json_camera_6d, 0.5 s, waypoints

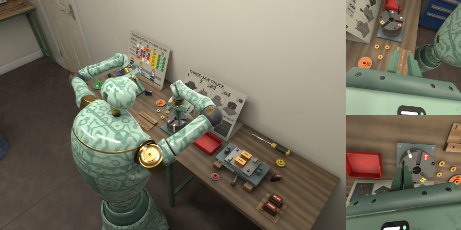R 35 13 1487, 2 71 70, -89 -31 35, 5. L -198 -146 1544, 53 83 13, -69 52 -49, 22. Base. Camera 1212, -3 -71 -71
{"right": {"position": [0.035, 0.013, 1.487], "rotation": [-0.462, 0.628, -0.626, -0.887, -0.308, 0.345], "gripper": 0.005}, "left": {"position": [-0.198, -0.146, 1.544], "rotation": [0.481, -0.171, -0.860, -0.695, 0.524, -0.492], "gripper": 0.022}, "base": [0.000, 0.000, 0.000]}

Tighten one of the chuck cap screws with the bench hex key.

{"right": {"position": [0.035, 0.017, 1.489], "rotation": [-0.716, 0.504, -0.483, -0.697, -0.491, 0.522], "gripper": 0.000}, "left": {"position": [-0.198, -0.146, 1.545], "rotation": [0.481, -0.171, -0.860, -0.695, 0.524, -0.492], "gripper": 0.022}, "base": [0.000, 0.000, 0.000]}
